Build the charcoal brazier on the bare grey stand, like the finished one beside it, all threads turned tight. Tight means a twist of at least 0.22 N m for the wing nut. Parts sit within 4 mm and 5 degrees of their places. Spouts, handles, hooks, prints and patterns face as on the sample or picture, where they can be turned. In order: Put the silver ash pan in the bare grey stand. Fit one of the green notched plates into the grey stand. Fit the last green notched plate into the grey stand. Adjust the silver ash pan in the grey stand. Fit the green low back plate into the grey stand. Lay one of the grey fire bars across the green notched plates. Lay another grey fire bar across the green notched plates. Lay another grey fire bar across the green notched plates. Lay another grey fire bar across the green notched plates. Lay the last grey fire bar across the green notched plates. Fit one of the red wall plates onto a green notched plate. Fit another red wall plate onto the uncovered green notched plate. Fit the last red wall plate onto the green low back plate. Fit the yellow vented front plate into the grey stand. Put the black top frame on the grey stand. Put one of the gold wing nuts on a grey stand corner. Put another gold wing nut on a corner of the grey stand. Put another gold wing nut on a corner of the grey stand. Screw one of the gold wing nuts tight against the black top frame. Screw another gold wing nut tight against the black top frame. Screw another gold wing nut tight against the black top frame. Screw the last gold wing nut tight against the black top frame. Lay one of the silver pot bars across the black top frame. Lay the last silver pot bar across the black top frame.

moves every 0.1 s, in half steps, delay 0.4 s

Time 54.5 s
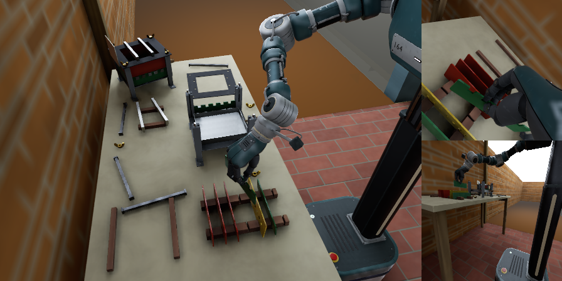C543 R515665382495600497412494452000t515540623i523552624m507551624r490543556l478542551e550603477

R495464556500462500500i495482491m497479486
R495464556500462502500
R495462556500460502500
R494462556500460500500
R494462556498462500500
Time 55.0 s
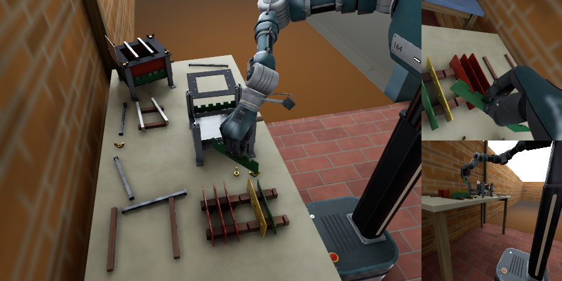C543 R513656397495600494435492424000t515540623i523552624m507551624r490543556l478542551e551592498

R494464554498462500500
R496464554498460500500
R496470554498460500500
R496478554498460502500
R496494554500460502500e507512509
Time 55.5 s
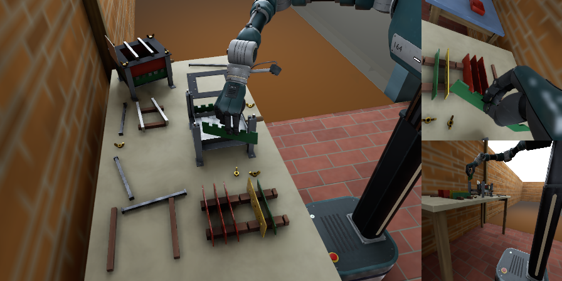C543 R510646413497600491465491407000t516540623i525551624m506551624r490543556l478542551e555582511

R496506552500462500500e502512500
R497512542500470500500e500516496
R498514530498478500500e498516494
R501510514500488500500e496506494
hold
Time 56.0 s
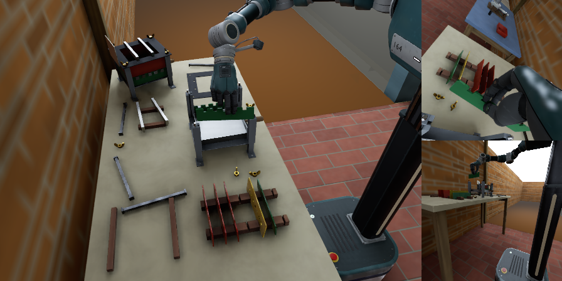C543 R509640428500599489501489401000t516540623i525551624m506551624r490543556l478542551e559585518

hold
R504498498
hold
hold
hold
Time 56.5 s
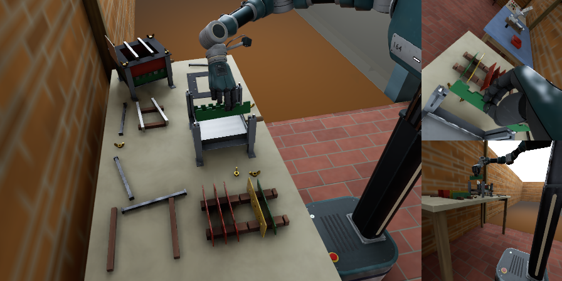C543 R508643435502599489518488402000t516540623i525551624m506551624r490543556l478542551e559588517

hold
R504500498
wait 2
R502496498m497478485
hold
R504498498504498504500
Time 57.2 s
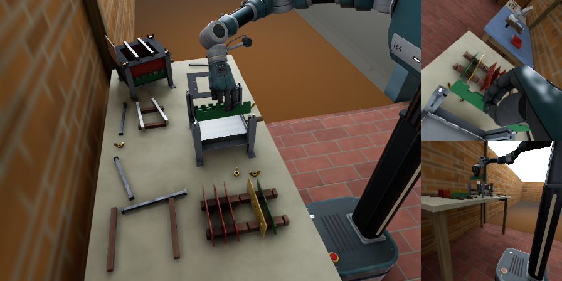C543 R508643435502599489518489402000t516540623i525551624m506551624r490543556l478542551e559588518

R506500498505498506500
R506502498505498506500
R506504498506498504500
R504508498
R504512496502500502500
R504516498
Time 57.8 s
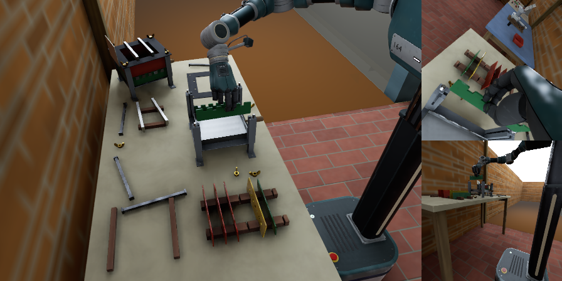C543 R508643435500600491519491402000t516540623i525551624m506551624r490543556l478542551e559587518

R504516498
R502516498
R502514498
R502514498
R502512498
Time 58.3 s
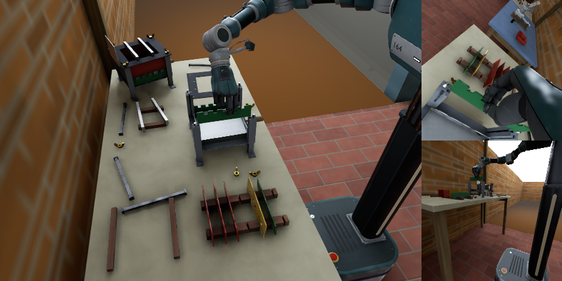C543 R509647436498600494520494402000t516540623i525551624m506551624r490543556l478542551e559588518

hold
R504500498
hold
hold
R502520498
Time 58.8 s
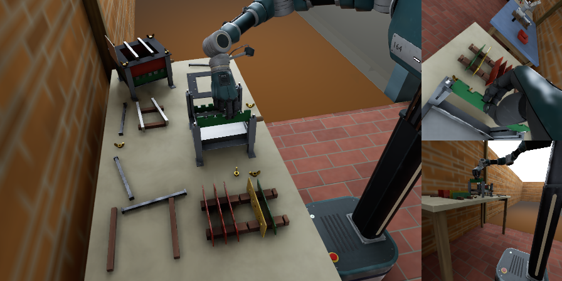C543 R508651435498600494520494402000t516540623i525551624m507551624r490543556l478542551e559590517

R502542498
R502558498t505537478m497478484e497524486
R502562498
R504566496
R504564496502498502500
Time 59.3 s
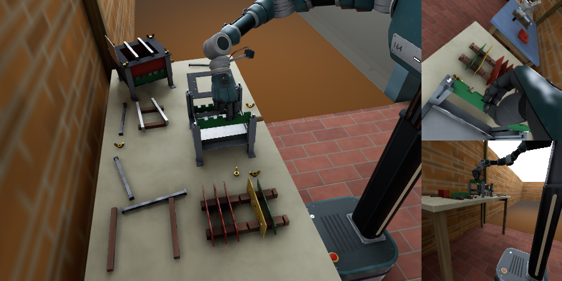C543 R509654435498600494520494402000t516540623i525551624m507551624r490543556l478542551e559591517

R502548498
R502532498
R502514498
hold
hold
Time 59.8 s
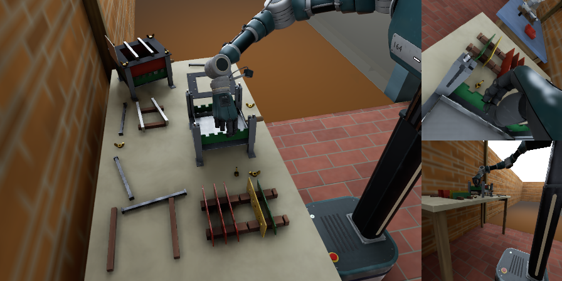C543 R509672435498600494521495402000t516540623i525551624m506551624r490543556l478542551e559599513

R502500496t503529485i495486493m498483488
R502498494t501511496i498495498m499494497
R505498492t500499500i501500500m500501500
Ri502501500
Rt500500499i501503500m500502500
Rt500500499i501503500m500503500
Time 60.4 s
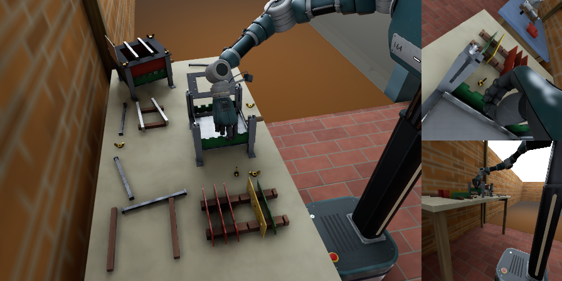C543 R508675435498600494521495402000t516539623i524551624m506551624r490543556l478542551e559601511

Rt500497499i501506500m500507500r500499501l500499501
R502498496t500497500i500506501m500507501r500497503
Ri499505501r500498506l501498505
Rt500499501m500503501r500499504l501499503
Rr500500503l501499506
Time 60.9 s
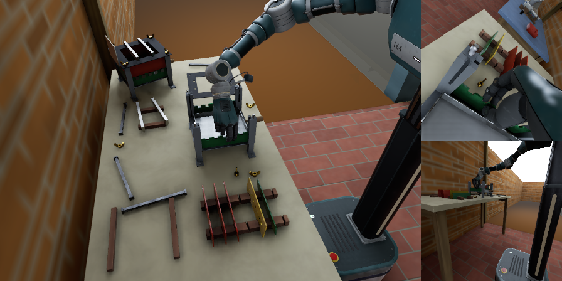C543 R509675435497600495521495402002t515535624i525553624m506552624r490543556l478542551e559601511

Rt500501500r500500502
Rr500500502l500499504
R502498498i500501500r500500502l500500502
Rt500501500r500500502
Rr500500502
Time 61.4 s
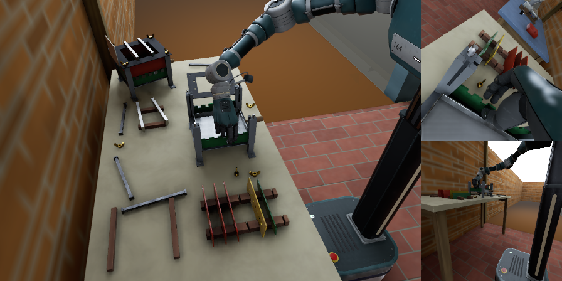C543 R509674434497600494521495402014t515531624i524560625m506560625r490540561l478540555e559601511

R502488498t500494500i500506500m500507500r500500502
R502468498t500488500i500512500m500512500e497480508
R506456502500506500500t500483500i500516500m500516500
R511460511500516500500t500482500i500517500m500517500
R517472517502526498500t500483500i500517500m500517500
R520484522502534498500t500483500i500518500m500518500
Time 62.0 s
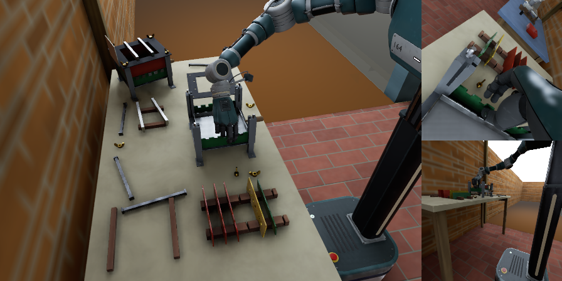C543 R509673434497600494521495402019t515529624i524564625m506564625r490540566l478539560e559601511

R522490522502538498500t500484500i499515500m500516500
R522492524502538500500i499510500
R522492522502538500500e523470538
R522492522502538498500i500502500
R522490522502538498500
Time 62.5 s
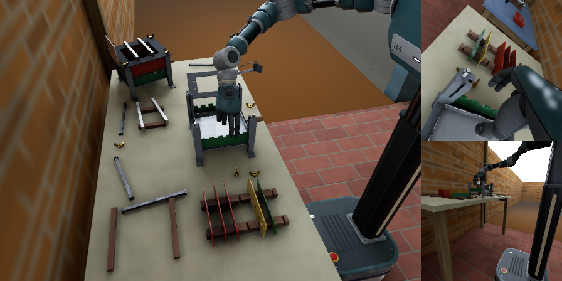C543 R512665438497600496499496400074t515502625i524592626m506592625r490540566l478539560e562594520

R522492524502538498500
R522494524502540498500
R520496522502540498500
R522500522502538498500
R522506522500538498500
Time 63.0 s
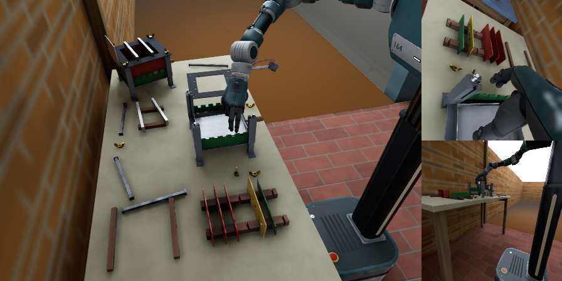C543 R517663445497600499465498406090t515494624i523600625m506599625r490540566l478539560e569587530

R520510524500540498500
R520512524502540496500
R520512524502538496500
R520512524500538498500
R522514522500538498500
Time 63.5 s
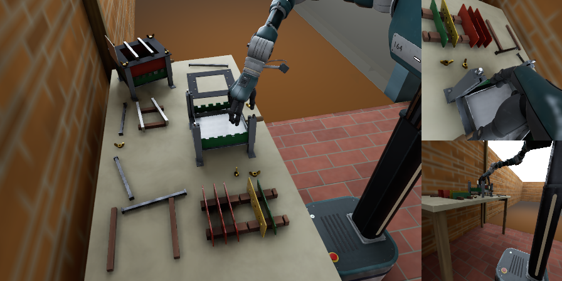C543 R522663452498600500434499425090t515494624i523600625m506599625r490540566l478539560e576586537

R522514522500538498500
R520514524500538498500
R520514524502538498500e508504505
R518512520502532498500
R513508513500524498500
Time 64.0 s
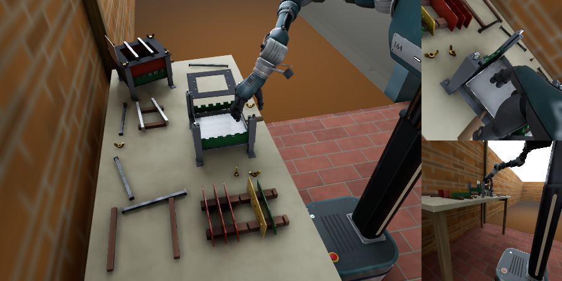C543 R527667459501600501412502453090t515494624i523600625m506599625r490540566l478539560e581590541

R509504507500514498500
R506500502500506500500
hold
R502500498
hold
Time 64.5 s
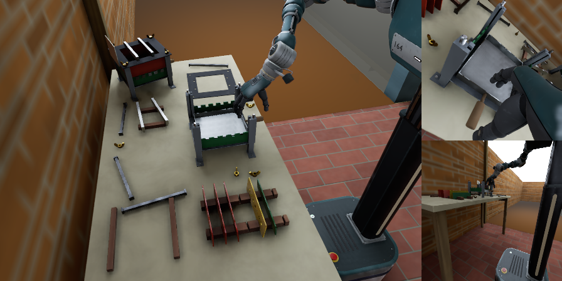C543 R531670464503600500402503480090t515494624i523600625m506599625r490540566l478539560e584593542

hold
hold
R504500496
hold
R502500498
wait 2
R504510496
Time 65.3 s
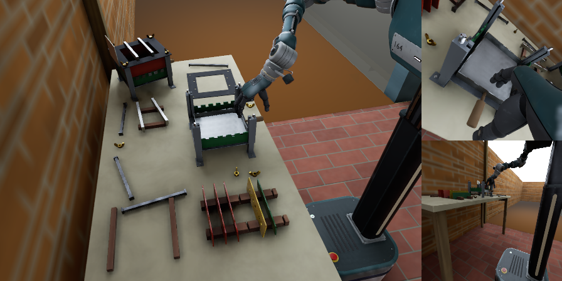C543 R532671464503600500402503481090t515494624i523600625m506599625r490540566l478539560e584593542

R506522496
R506530496
R506530498
R504526498
R502522498
R502514498
hold
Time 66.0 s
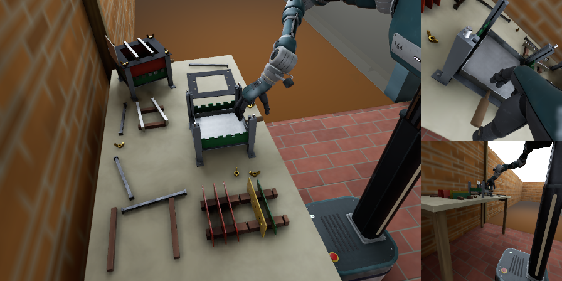C543 R532675464503600500402503481090t515494624i523600625m506599625r490540566l478539560e583595541

hold
R502500498500500498500
hold
hold
Rt500503500i500497500m500497500
